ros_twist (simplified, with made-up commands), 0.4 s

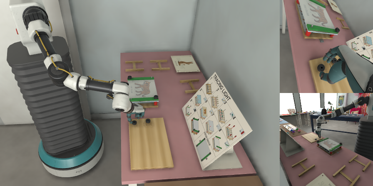R 367 -627 52, 0 0 -100, 90 43 0, 36, tips 15 21 124, 24 72 125, 6 73 125, -10 41 66, -21 39 59. Base. Camera 51 -1410 906, 32 71 -62, 91 -40 1

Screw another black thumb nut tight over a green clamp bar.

twist: {linear: {x: -0.002, y: -0.001, z: -0.022}, angular: {x: 0.00, y: 0.00, z: 0.00}}
gripper: {position: 0.036}
thumb: {thumb_x: 0.000, thumb_y: 0.000, thumb_z: 0.000}
index: {index_x: 0.000, index_y: 0.000, index_z: 0.000}
middle: {middle_x: 0.000, middle_y: 0.000, middle_z: 0.000}
ring: {ring_x: 0.000, ring_y: 0.000, ring_z: 0.000}
little: {little_x: 0.000, little_y: 0.000, little_z: 0.000}
cmd_vel: {linear: {x: 0.000, y: 0.000}, angular: {z: 0.000}}
